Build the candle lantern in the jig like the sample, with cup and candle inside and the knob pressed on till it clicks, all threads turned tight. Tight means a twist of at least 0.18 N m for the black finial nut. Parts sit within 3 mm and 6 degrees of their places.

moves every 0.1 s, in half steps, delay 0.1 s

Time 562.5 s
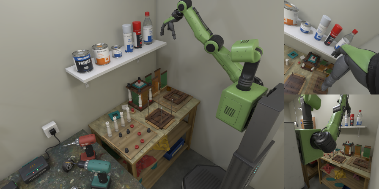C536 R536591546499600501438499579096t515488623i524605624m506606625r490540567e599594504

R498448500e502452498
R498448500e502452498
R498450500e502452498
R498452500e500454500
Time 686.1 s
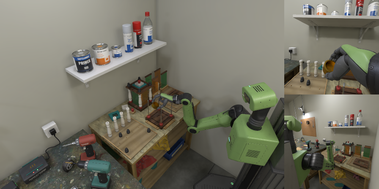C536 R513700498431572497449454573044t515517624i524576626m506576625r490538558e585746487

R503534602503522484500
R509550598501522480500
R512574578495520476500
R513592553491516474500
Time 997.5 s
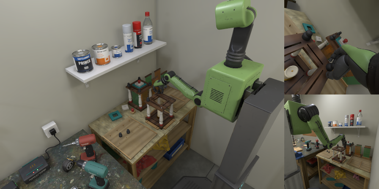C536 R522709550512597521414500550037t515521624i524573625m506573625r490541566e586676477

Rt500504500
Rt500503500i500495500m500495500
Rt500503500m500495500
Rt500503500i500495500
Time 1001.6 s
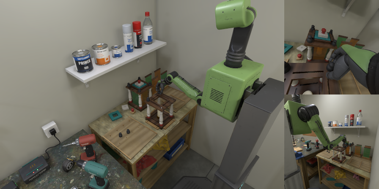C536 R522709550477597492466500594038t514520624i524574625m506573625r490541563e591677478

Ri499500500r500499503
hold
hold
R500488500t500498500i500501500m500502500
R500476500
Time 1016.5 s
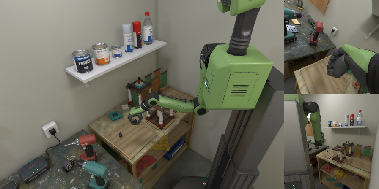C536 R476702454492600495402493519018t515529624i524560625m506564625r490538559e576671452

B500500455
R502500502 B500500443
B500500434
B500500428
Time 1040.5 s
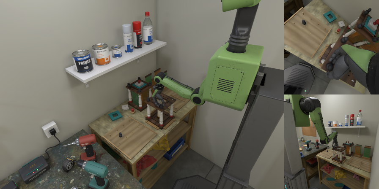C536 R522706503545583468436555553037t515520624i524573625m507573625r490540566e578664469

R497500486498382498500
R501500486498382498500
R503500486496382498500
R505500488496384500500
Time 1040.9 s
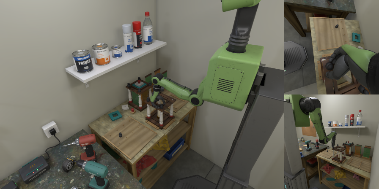C536 R522706502555583512419556486037t515520624i524573625m507573625r490540566e575664465

R507498490496384500500
R512500491496382500500
R512500495498382502500
R512500497498382502500
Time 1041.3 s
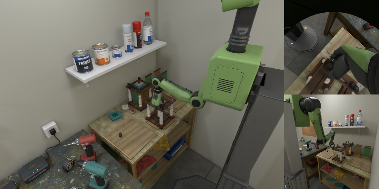C536 R523706501528583547457555428037t515520624i524573625m507573625r490540566e576665461

R514500501498382502500
R514500503500384502500
R512500505502396504500
R508500506502414504500
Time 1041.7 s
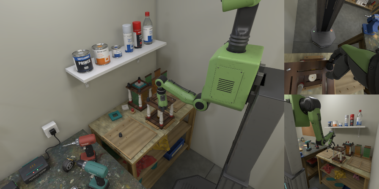C536 R524706501482584551525554420037t515520624i524573625m507573625r490540566e581667458

R506500504502450502500
R502500504502482500500
hold
R498500500500500500500
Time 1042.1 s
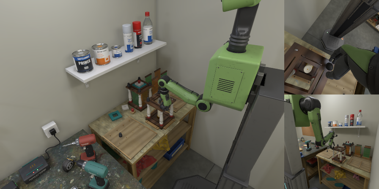C536 R524706501461583541554556437037t515520624i524573625m507573625r490540566e584668458

Rt500504500i500497500m500496500
R500500500t500505500i500496500m500495500
Rt500505500i500496500
Rt500505500i500496500m500495500
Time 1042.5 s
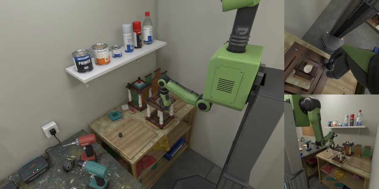C536 R524706501461583541554556437030t515524624i524570625m507569625r490540566e584668457

Rt500504500i500496500m500495500
Rt500504500i500496500m499500500
Rt499500500i500496500m500501500
Ri500496500
Rt500506499i499498500m500496499
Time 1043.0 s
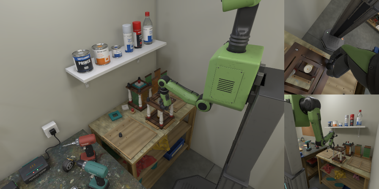C536 R524706501461583541554556437025t515527625i524566626m506568626r490540566e584668458

Rt501514496i499495498m500492497r500500498
Rt502518495i498493498m500491497r500500497
Rt501515496
R498500500500506500500t501515496m500491497r500500497
R496500498500534500500r500500497
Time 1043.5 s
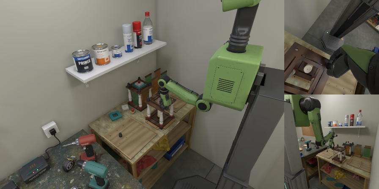C536 R524706501462583541553556436022t515529624i524565625m507568625r490540563e584668458

R492500498498566498500t501516495i499493498m499490497
R488500497498594496500t502518494m499489496r500500497
R486500499500610496500t503520493i499492497m499488496
R484500501502616498500t502521493i499491497r500501497
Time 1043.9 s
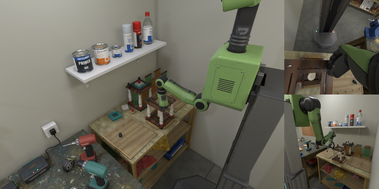C536 R524706501489584553516554417022t515529624i524564625m506567625r490540559e580667458

R486500503502616498500t502518494i499492498
R486502505504618500500t501521493r500501498
R488502509504618500500i498492498m500488496r500501499
R491500510504618500500r500501499
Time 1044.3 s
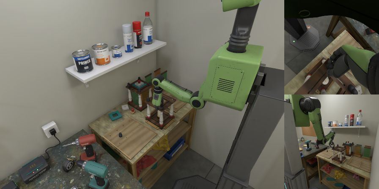C536 R523706501534583544449555434021t515528624i524563625m506566625r490542557e575665461

R493500514504616500500t502522493r500501499
R497500516504618500500
R499500516504618500500
R503500516504618500500
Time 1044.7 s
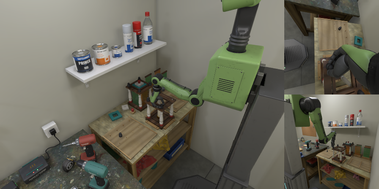C536 R522706501556583505417556496021t513528624i524562625m506566625r490543556e575664465

R507500516502618502500
R509500514502618502500
R511500513502618502500
R512500509500618502500
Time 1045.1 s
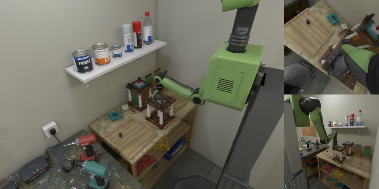C536 R522706502535584459448554567021t512529624i523562625m506567626r490543556e580665469

R514500507500616502500
R514500503500616502500
R514500501498618502500t505522493i499494498
R514500497498618502500
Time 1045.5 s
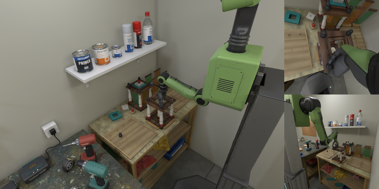C536 R523706503497585447506553585021t513529624i523563625m506567626r490543556e585666469

R514500493498618502500
R510500492496618502500
R507500490496618502500
R505500488496618504500
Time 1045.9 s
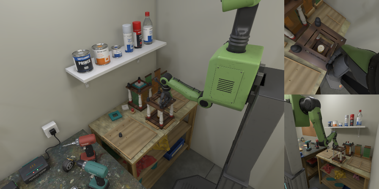C536 R524706503453584472571555543021t514529624i524562625m506567626r490543556e589668464

R501502486496616504500
R499502486496604504500
R497500488498586504500
R496500492498552504500
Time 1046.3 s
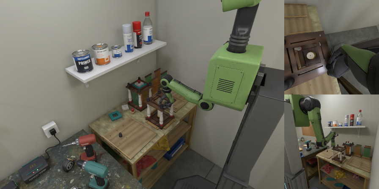C536 R525706502444582508582557488021t513528625i524562625m506567625r490543556e589669461

hold
hold
R496500500500500502500
hold
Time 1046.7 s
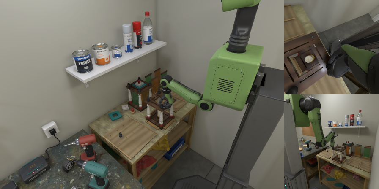C536 R525706502445582516578557475021t513528625i524562625m506567626r490543556e588669459

Rt504517495i499496499m500491497
Rt501506499i500499500m500497499
Rt500499500i500501500m500501500
Rt500498500i500502500m500502500
Rt500497500i500503500m500504500
Rt500496500i500504500m500505500
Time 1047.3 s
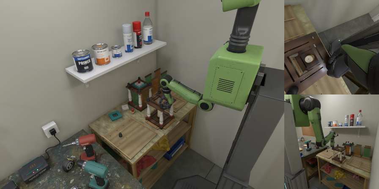C536 R525706502445582516578557476024t513527625i524564625m506568626r490543556e588669459

Rt501493500i500508500m500505500r500498504
R500500498t501495500i500508500m500502500r500497506
Ri500505501r500498508
Rt501500500
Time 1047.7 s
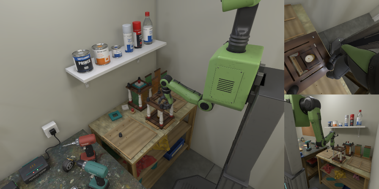C536 R524706502445582516578558476037t514521625i524572625m506573626r490541559e588669459

R500500500500494500500i500499500r500500504
R500502504500466498500
R500502508502434498500r500500502
R499500512502406496500
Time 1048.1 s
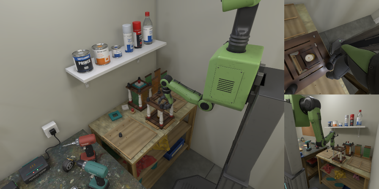C536 R524706502444582511580557484037t515521625i524572625m506573626r490540565e588669460

R497498514502390496500
R495498512502384496500
R493500510502384498500
R490500508502382498500
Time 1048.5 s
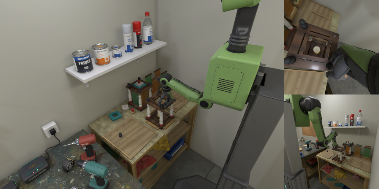C536 R524706503457584467566555551037t515521625i524572625m506573626r490540566e588668466

R488500507502382498500
R486498503500382498500
R488500501500382496500
R488500497500382496500
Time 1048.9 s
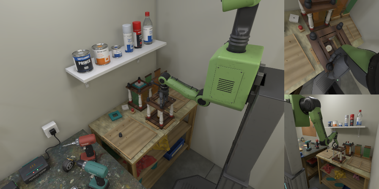C536 R523706503492584447515554583037t515521625i524572625m506573626r490540566e585666469

R488500495500382498500
R488500493498384498500
R490500491498384498500
R493500486498382498500
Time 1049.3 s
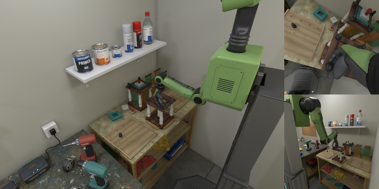C536 R522706503536584459448555566037t515521625i524572625m506573626r490540566e580665470

R495500486498382498500
R497500486498382498500
R499498486498382498500
R503500486496384498500
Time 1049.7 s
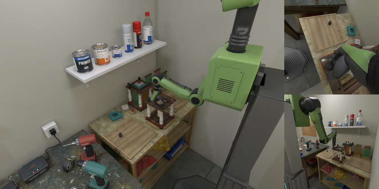C536 R522706502556583500417556504037t515521625i524572625m506573626r490540566e575664467

R507500488496384500500
R507500490496382500500
R510498492496382500500
R512500495498382502500
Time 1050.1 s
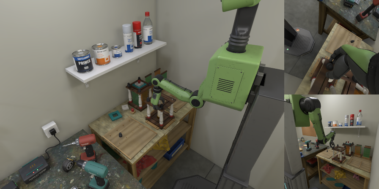C536 R522706501538583541443556439037t515521625i524572625m506573626r490540566e575665462

R514500497498382502500
R514500501498382502500
R512500503500386502500
R512502505502396504500
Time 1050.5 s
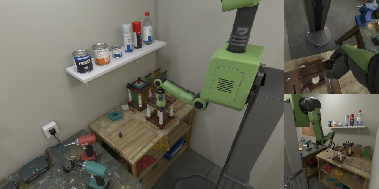C536 R523706501487584553517554418037t515521625i524572625m506573626r490540566e580667458

R510500505502414504500
R506500504502448502500
hold
hold
